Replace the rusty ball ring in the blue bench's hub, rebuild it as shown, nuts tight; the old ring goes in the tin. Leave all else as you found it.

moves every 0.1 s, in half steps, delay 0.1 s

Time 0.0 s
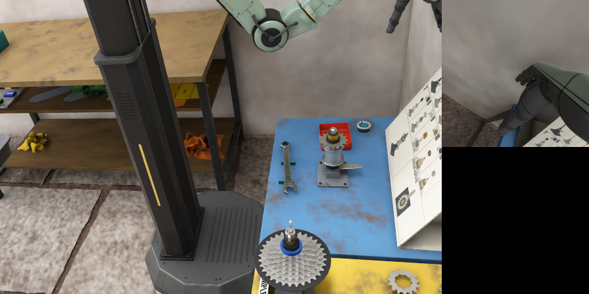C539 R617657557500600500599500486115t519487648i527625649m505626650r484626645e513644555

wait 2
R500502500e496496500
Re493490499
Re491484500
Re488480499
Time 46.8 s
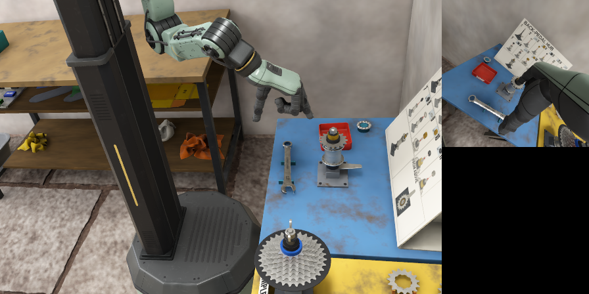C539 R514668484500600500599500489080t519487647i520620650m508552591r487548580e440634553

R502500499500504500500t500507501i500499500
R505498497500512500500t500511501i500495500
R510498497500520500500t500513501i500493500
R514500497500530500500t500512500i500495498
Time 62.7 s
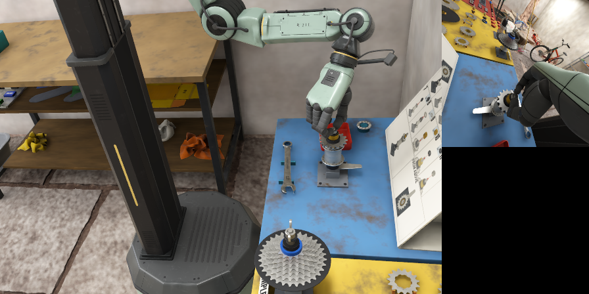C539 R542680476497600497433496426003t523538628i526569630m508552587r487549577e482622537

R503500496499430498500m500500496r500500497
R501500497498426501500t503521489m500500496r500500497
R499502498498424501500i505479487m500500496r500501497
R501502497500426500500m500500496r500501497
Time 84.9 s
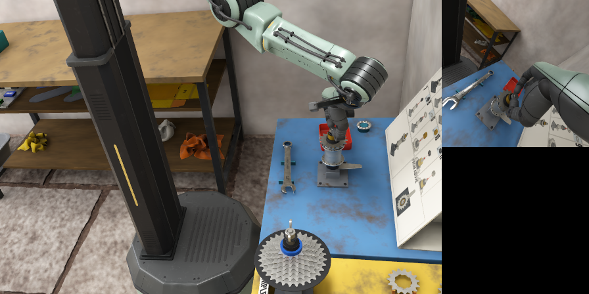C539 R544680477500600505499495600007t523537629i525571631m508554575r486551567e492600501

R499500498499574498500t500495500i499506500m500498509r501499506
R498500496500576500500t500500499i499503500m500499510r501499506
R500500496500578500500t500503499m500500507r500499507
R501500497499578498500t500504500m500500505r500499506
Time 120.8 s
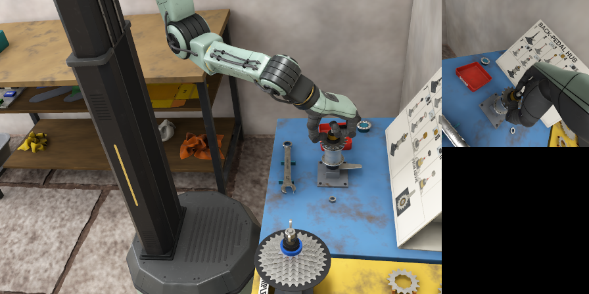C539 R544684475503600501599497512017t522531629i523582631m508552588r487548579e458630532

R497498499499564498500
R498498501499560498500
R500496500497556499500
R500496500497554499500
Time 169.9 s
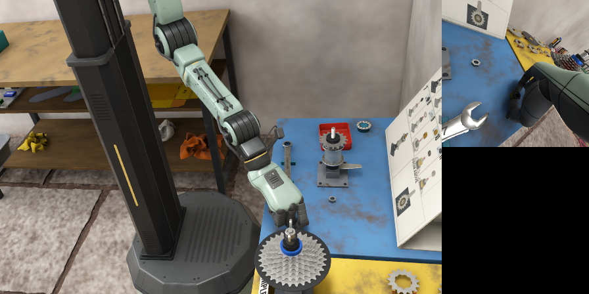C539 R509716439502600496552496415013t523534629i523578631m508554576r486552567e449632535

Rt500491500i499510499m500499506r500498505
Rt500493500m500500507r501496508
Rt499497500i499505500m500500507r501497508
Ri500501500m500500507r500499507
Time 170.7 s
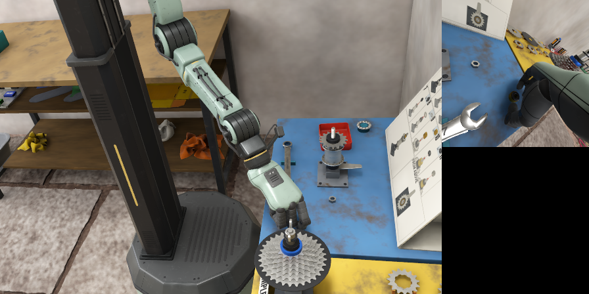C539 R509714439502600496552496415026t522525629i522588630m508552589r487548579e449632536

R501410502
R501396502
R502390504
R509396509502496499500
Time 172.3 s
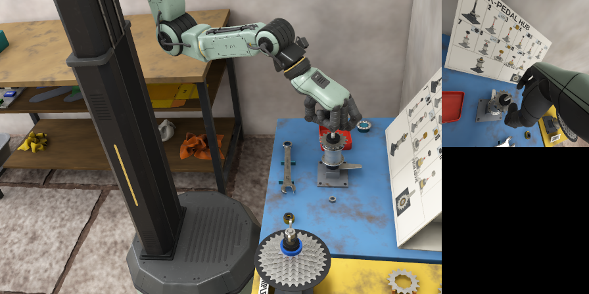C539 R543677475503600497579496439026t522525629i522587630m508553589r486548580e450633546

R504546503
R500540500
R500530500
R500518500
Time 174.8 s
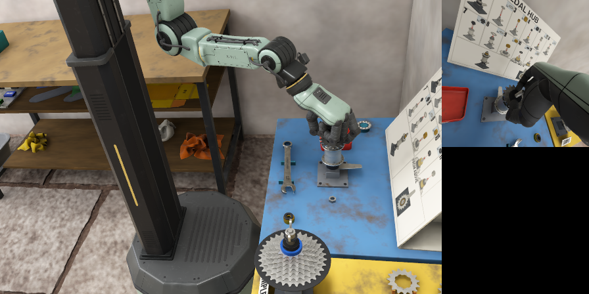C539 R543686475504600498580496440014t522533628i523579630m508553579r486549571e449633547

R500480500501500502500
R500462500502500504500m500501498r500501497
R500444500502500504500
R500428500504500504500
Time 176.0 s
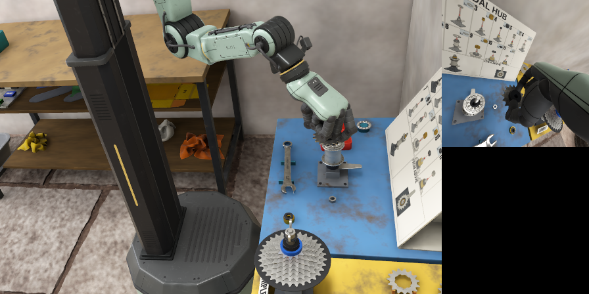C539 R535668454500600501570501429015t523532629i523579631m508554576r486551568e457630534

R475552427498514501500t499516493m500500499r500501500
R483578448498510501500
R489596470498506501500
R495602489497504499500
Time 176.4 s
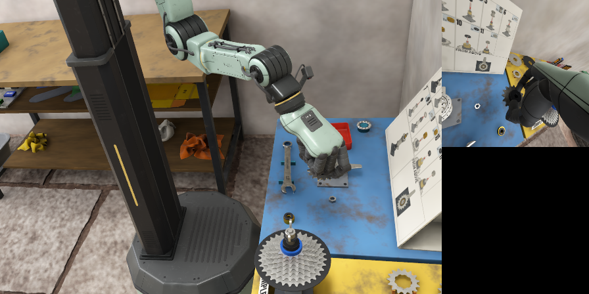C539 R530679437499600502562502421015t522533629i523579631m508554576r486551567e459628527

R499604498
R499602503
R499582503
R500558504
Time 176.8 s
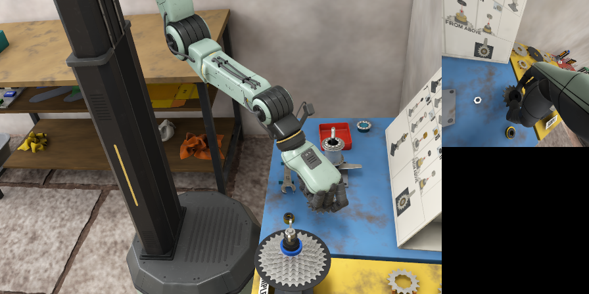C539 R529701435499600502560502420015t522533629i523579631m508554575r486552568e459627525

R501534502
R501520502
R501510502
hold
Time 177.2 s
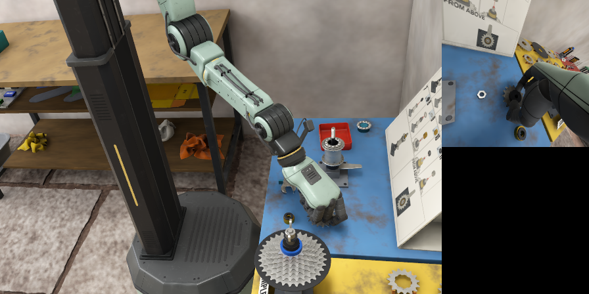C539 R529711435499600501560501420015t522533629i523579631m508554575r486552568e461626523

hold
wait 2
R500502500t501508497i502491496
Rt500501500i500499500
Rt500499500i500501500
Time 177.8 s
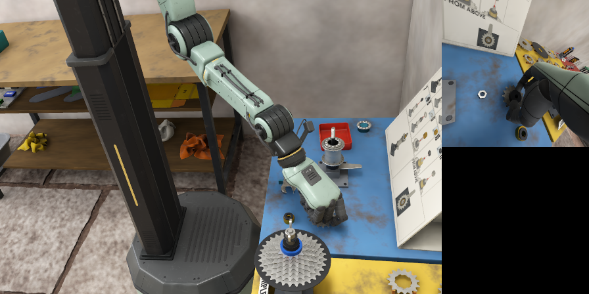C539 R529711435500600501560501420015t522533629i523579631m508554575r486552568e461626523

hold
Rt500499500i500501500
Rt500498500
Rt500494501i499505500m500500501r500500501
Rt500493501i499506500m500499506r500498505
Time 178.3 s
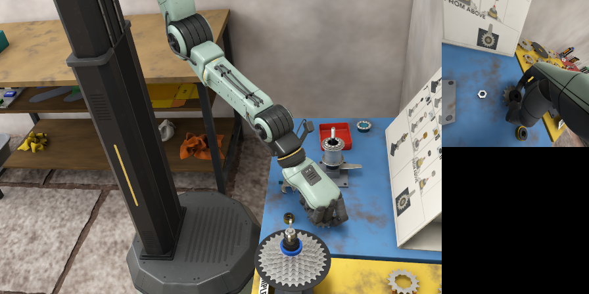C539 R529711435500600501560501420018t522530629i523581631m508554575r486552568e461626523

Rt500496499i499507500m500498509r500497508
Rt500499499m500499510r500497508
R500490500t501501499m500500507r500499506
R500472500t501502499i500499500m500501505r500500505
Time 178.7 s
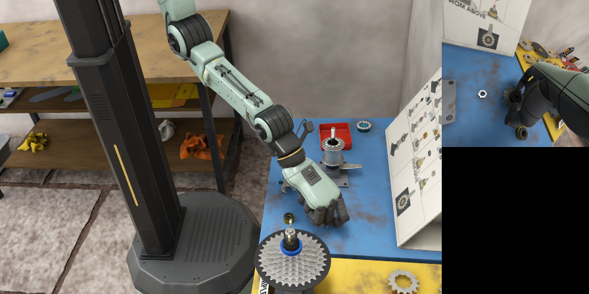C539 R529710435500600501560501420026t522525629i522588630m508552586r487548577e461626523

R500448500t501507498i501493498m500500501r500500501
R500428500t501512497i502487496m500500497r500500497
R500428500t500500501i500499500m500500501r500500501
R501446502i499504502
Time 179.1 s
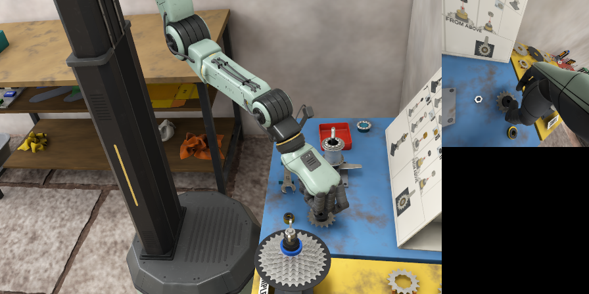C539 R529697435500600501560501420013t523534627i524579628m508552586r487548577e459628526

R500466500
hold
R502498499i500501500
hold
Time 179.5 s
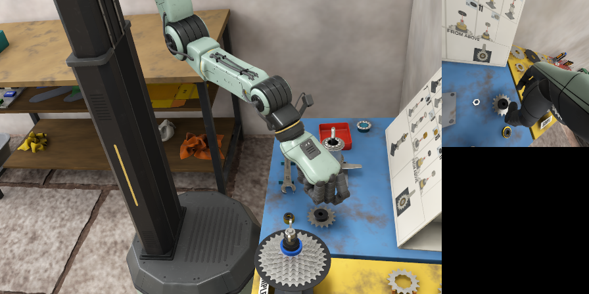C539 R529693435500600501560501420022t523528629i522585630m508553589r486548580e458628527

hold
Rt500499501i500502502m499500501
Rt500493509i500510512m499501514
Rt501481518i501524519m498517541
Rt500468518i505533516m499543555
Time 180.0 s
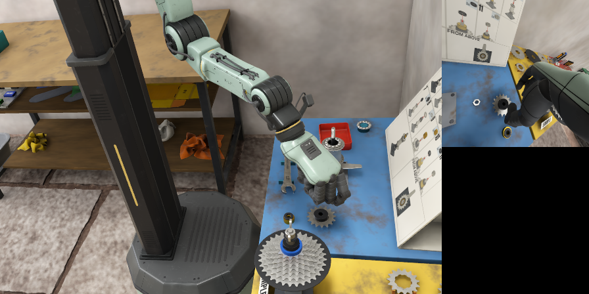C539 R529693435500600501560501420036t523520639i522597643m507554606r486548580e458628526

Rt498469510i508527507m501568544
Rt497480501m502550520
Ri504504499m502529503
Rt498496499m501513500
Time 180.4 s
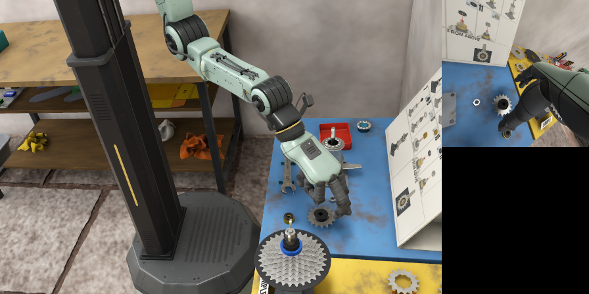C539 R529693435500600501560501420110t521490648i530623650m508616650r486548580e458628526

Ri501502499m500509500
R500498500t499505501i500499500m500497500
R498480501t500510501i500496500m500490500
R499458503t500512501i500495500m500489500
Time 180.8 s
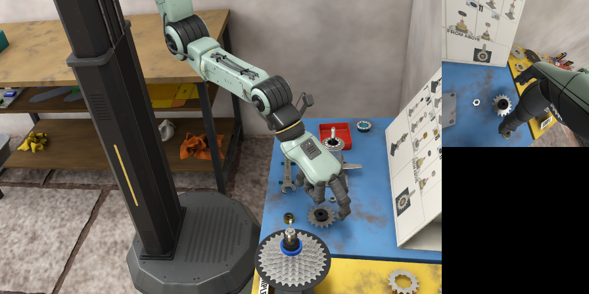C539 R529691435500600501560501420106t519493649i530617651m508619650r486548580e458628527

R503432505500498500500t500511500i501494499m500490500
R505414511t500511500m500490500
R510414524500496500500t500511500m500489500
R514430542500492500500t500510500i500498498m500489500
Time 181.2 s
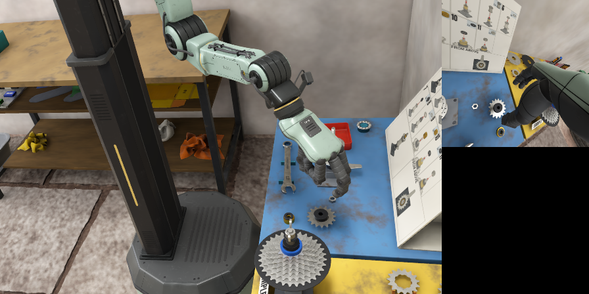C539 R530674438500600500562500421082t519507649i531611651m508606650r486548580e458628528

R521456561500488500500t500503500i500494499m500495500
R528480575500486500500t500502500i500491500m500496500
R532494587500484500500t500498500i500501500m500499500
R533500593500482500500t500508499i500498500m500495499r500500499
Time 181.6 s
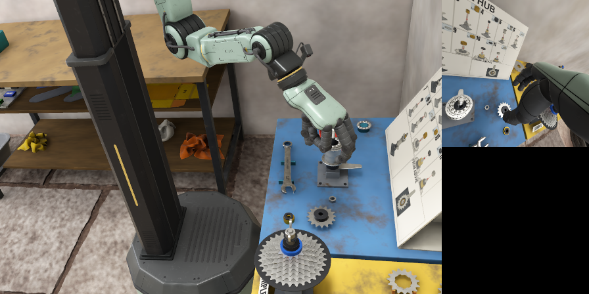C539 R536668454500600499570499428071t520511649i531604650m508599650r486548580e456631535

R534502595502480499500t500499500m500499500r501500500
R534504590502482499500t500502500i500496500r501500500
R526510570502486499500i500495500r500500501
R517522547502490499500t500504500i500498500m500499500r499500500
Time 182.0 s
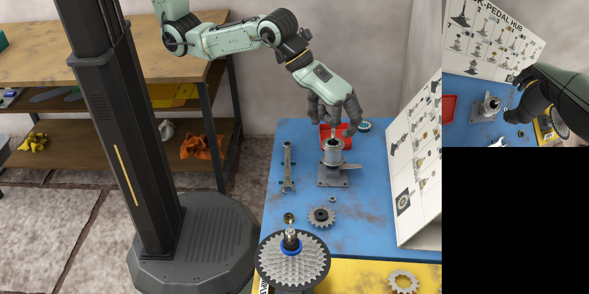C539 R542668471500600499578499437068t519513649i531603650m508598650r487548580e454632542

R509540522t501516499i499493500m500493499r499500497
R502560508t500499500i500498500m500501500r499500500
R500576500r500500501
R499584498
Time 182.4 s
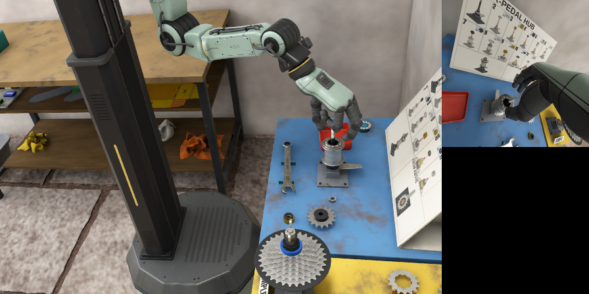C539 R544679476500600500580499439058t520520649i530598650m508596650r486548579e451633545

R500570500
R500548500t500499500
R500532500
R498522501
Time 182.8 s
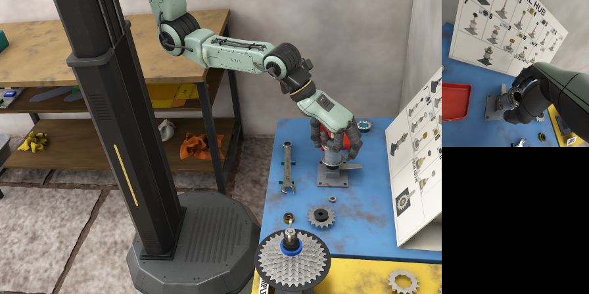C539 R544692476500600500580500439066t519514649i531599650m508599650r486548580e451633546

R498512501
hold
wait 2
Rt500503500i500497500m500497500
Rt500505500i500495500m500495500
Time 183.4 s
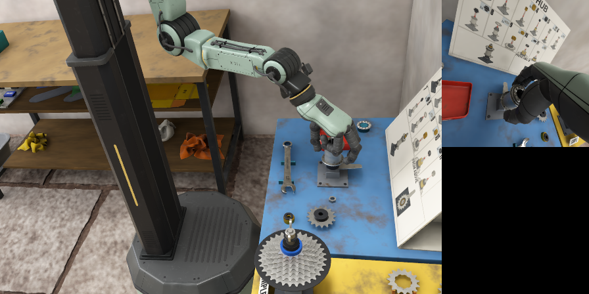C539 R544695476501600500579499439066t519514649i531598650m508599650r486548580e450633546

Ri500495500m500495500
Rt500504500i500495500m500495500
Rt500504500i500495500m500495500
Rt500504500i500495500m500495500
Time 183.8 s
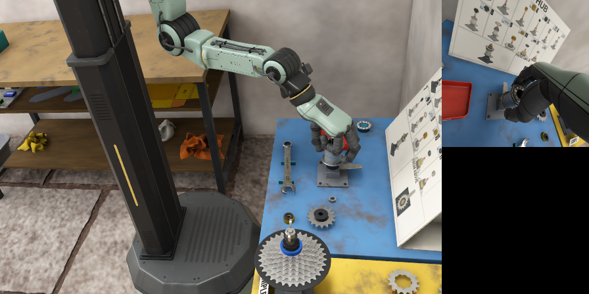C539 R544695476501600500579499439055t519519649i531592650m508593650r486548580e450633546

Rt500504500i500495500m500495500
Rt500504500i500495500m500495500
Rt500504500i500495500m500495500
Rt500504500i500495500m500495500
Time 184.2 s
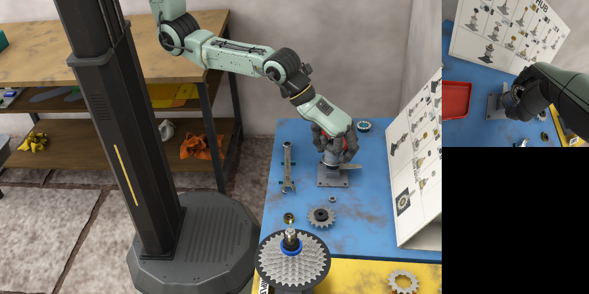C539 R544695476501600500579499439044t520523649i531586650m508586650r486548580e450633546

Rt500505500i500495500m500495500
Rt500505500i500495500m500495500
Rt500501500i500499500m500499500
Rt500506499i500497499m500497499r500500499
Rt501512497i499495498m500495497r500500496
Rt501517496i499492498m500493497
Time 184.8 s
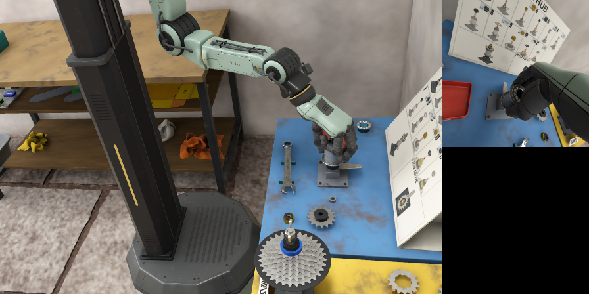C539 R544695476501600500579499439036t520527649i531582650m508582650r486548579e450633546

Rr500500496
Ri499492499m500492498r500500497
Ri499491498r500500497
Rr500500497
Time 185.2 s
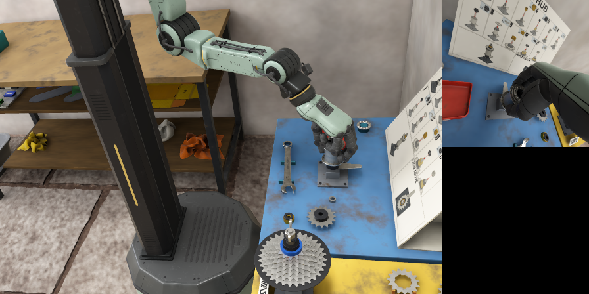C539 R544695476501600500579499439034t520528648i531581650m508582650r486549575e450633546

Rr500501497
R500496500
R500490500i499492498r500501497
R500478500
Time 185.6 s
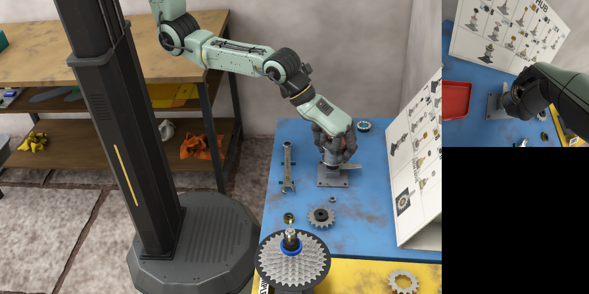C539 R544694476501600500579499439034t520528649i531581650m509581650r486550571e450633546

R500462500m499492497r500501497
R500440500
R500416500
R500406500r500501499
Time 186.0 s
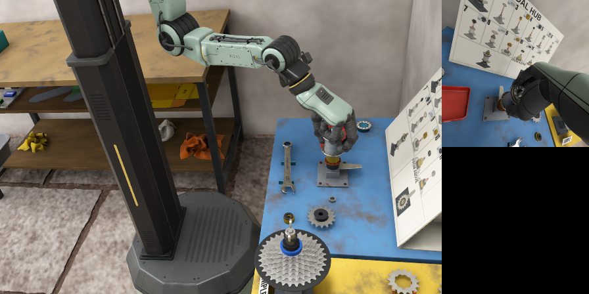C539 R544682476501600499579499439034t520528649i531581650m508581650r486551568e450633546

R500408500
R504424494500502500500
R510446479500510500500
R518470460501524502500
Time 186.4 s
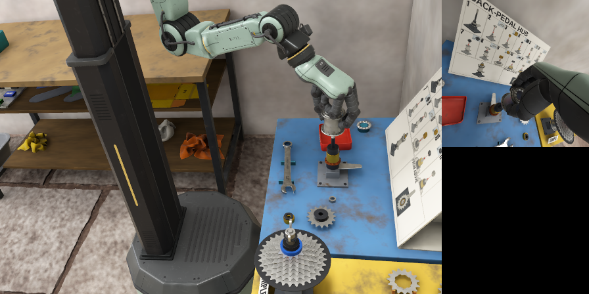C539 R544667475501600499578498438032t520528648i531578649m508582650r486551567e452633544

R529484437501538502500i499497499m500491497
R535496422500548500500
R537504417500552500500
R533518423498548501500
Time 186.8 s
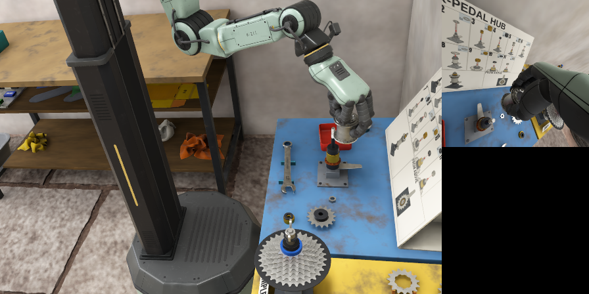C539 R550664460501600500556500417032t520529648i531578649m508582650r486551567e463629536

R527540437497538499500
R521564456497528499500
R512582474497518499500
R505594487497510499500
